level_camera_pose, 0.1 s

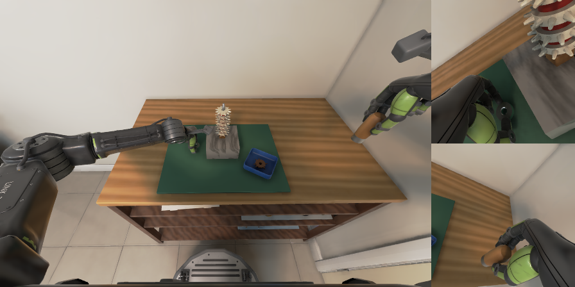R 358 241 270, -1 100 0, 40 0 91, 19, tips 15 28 124, 24 65 126, 5 60 124, -10 43 56, -22 42 51. L -88 532 450, 14 99 -1, 0 -1 -100, 14, tips 18 -26 107, 17 -67 108, 6 -44 65, -10 -41 58, -21 -40 53. Base. Head 0 49. Camera 1350, 0 75 66, 100 0 0
R589560317499600500540500591019t500500500i500500500m500500500r500500500l500500500 L478633363514599499500499400014t500500500i500500500m500500500r500500500l500500500 B500500500 E500500

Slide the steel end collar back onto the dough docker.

R589560317499600500540500591004t503522493i497483494m500496498 L478624363513599500500500400000t499493498i501507497m500499498r500500499l500499499
